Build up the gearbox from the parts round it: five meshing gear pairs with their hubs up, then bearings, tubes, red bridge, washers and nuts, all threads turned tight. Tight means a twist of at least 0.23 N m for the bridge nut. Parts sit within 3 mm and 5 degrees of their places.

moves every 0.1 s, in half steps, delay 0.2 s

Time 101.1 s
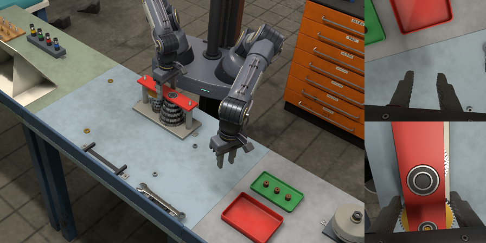C542 R494779594500600500436500423069e465670648 L545772495500600500413500451032e577696565

R423480479500528500500
R410496473500532500500
R406512472500534500500
R408528474500534500500
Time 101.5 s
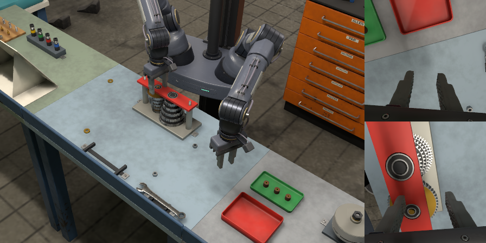C542 R483772591500600500427500432049e462669652 L545771495500600500413500451032e577696565

R412536475500534502500
R412540475500534502500
R412544475498534500500
R414544475498534500500
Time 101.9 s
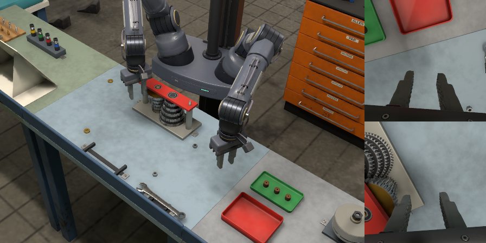C542 R463777585500600501412500453040e457673648 L545771495500600500413500451032e577696565

R414544475500534502500
R414544475500534502500
R416544477498532500500
R414544477498532500500
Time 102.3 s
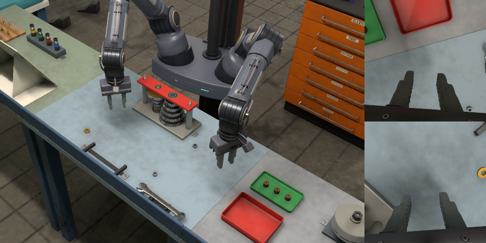C542 R443788579500600501402500478040e451680640 L545771495500600500413500451032e577696565

R416542477500532500500
R422538477500532502500
R435532482498526502500
R455522487498518500500
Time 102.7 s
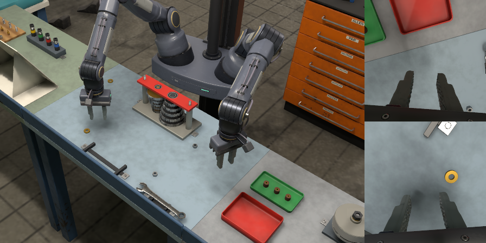C542 R425797573501600501400501503040e444690632 L545771495500600500413500451032e577696565

R476512493498510500500
hold
hold
hold
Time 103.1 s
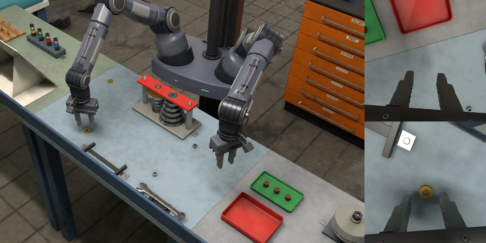C542 R414803570500600500402500518040e440698628 L544771495500600500413500451032e577696565

R500498502
R500502502
R502516504
R502530506
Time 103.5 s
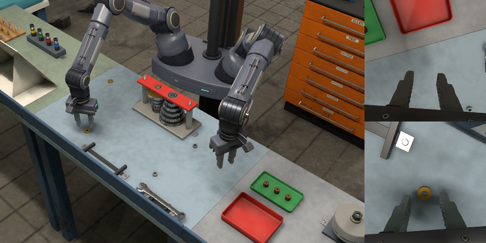C542 R414803570500600500402500518040e440698628 L545771495500600500413500451032e577696565

R502536506502502500500
R502532506
R502518504
R502504502
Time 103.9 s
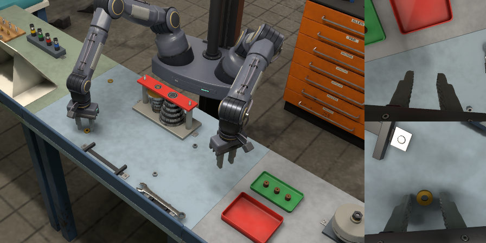C542 R414810570500600501402500518040e439701626 L545771495500600500413500451032e577696565

hold
R502498502498500500460
hold
hold
hold
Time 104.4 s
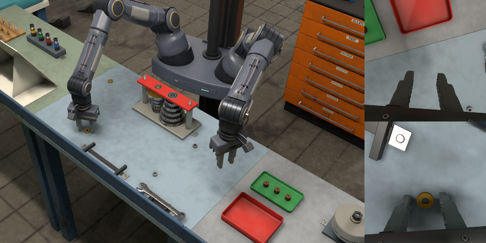C542 R415811570500600500402500518040e439702625 L545771495500600500413500451032e577696565

hold
hold
R500488502
R504470504
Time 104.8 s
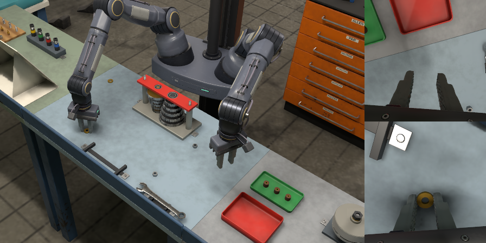C542 R415811570500600500402500518023e439702626 L545771495500600500413500451032e577696565

R517452515500498500500
R538444530500496500500
R557440545500494500500
R567444552502494500500
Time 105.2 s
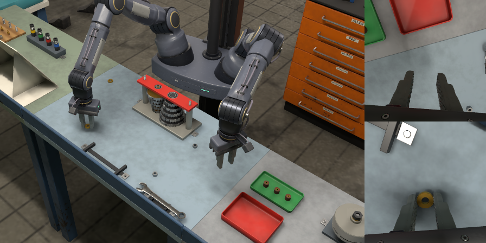C542 R417804572500600500402500517023e440697628 L544771495500600500413500451032e577696565

R572448556502494500500
R572450558502494500500
R572448558500494500500
R574448560500494500500
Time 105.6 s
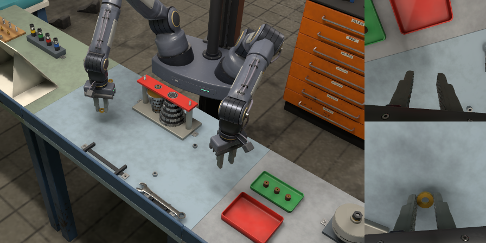C542 R432792584499600500401499513023e447683639 L545771495500600500413500451032e577696565

R574448560502494500500
R574448558502492498500
R572448558502492498500
R572448558500494500500
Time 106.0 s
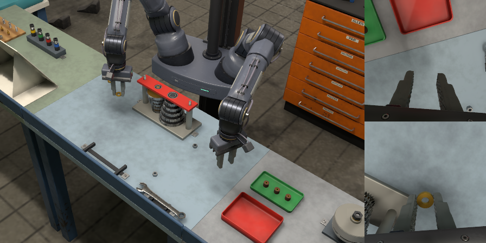C542 R448781596499600500400499508023e455671653 L545771495500600500413500451032e577696565

R569452554500494500500
R567454552500494500500
R555460543502496500500
R538472532502496498500
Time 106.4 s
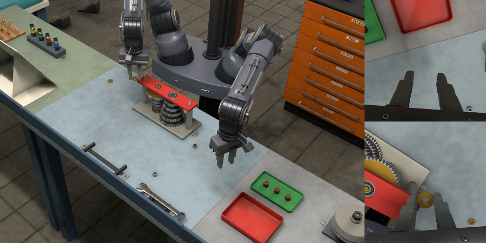C542 R463770608499600500400499503023e461666670 L545771495500600500413500451032e577696565

R523484519
R508494507
hold
hold
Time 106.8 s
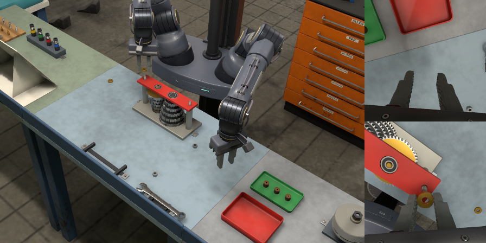C542 R471765614500600500400500501023e462664679 L545771495500600500413500451032e577696565

hold
R502514504
R502530504
R500532502498500500500
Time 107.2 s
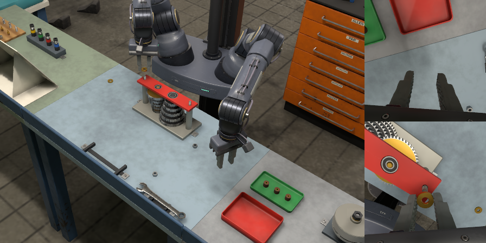C542 R471765613500600500400500501023e462664679 L545771495500600500413500451032e577696565

R500528502
R500524502
R500522502
R500520502
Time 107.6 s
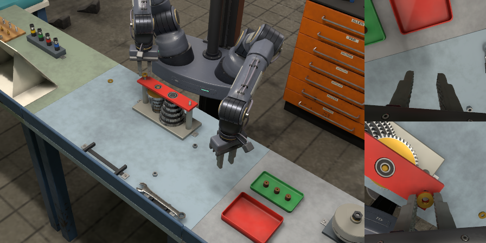C542 R471772614500600500400500501023e462665675 L545771495500600500413500451032e577696565

R500516502
R500508502
hold
hold
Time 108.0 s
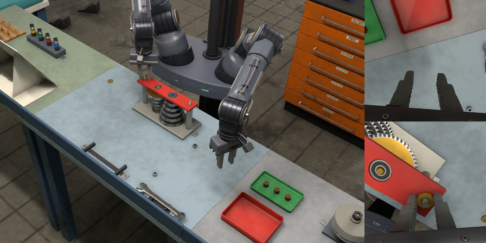C542 R471776614500600500400500501023e462665671 L545771495500600500413500451032e577696565

R500500502500500500513
hold
hold
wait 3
R500490504
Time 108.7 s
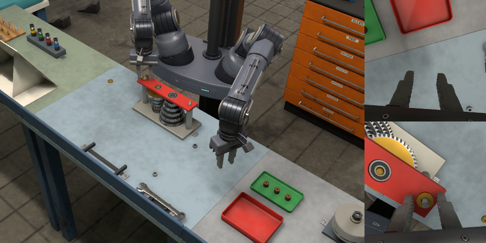C542 R471776614500600500400500501036e462665671 L545771495500600500413500451032e577696565

R496472506
R481466521500500502504
R457472543
R436488560
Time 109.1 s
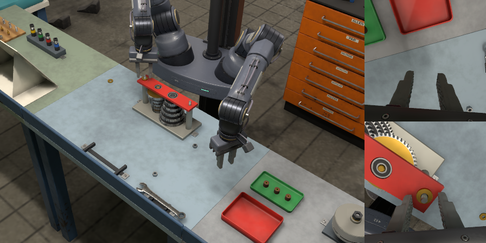C542 R470773614500600500400500501040e462665674 L545771495500600500413500451032e577696565

R428504567
R426520571
R428534569500500500500
R434548562
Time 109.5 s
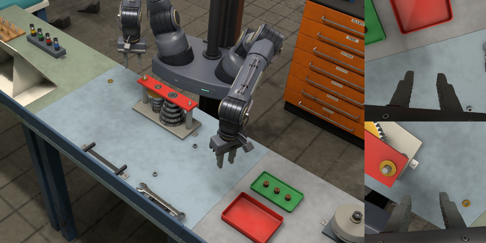C542 R456772627500600500400500501040e462665688 L545771495500600500413500451032e577696565

R439560558
R443568554
R447572549 L500498502
R451572547500500500500
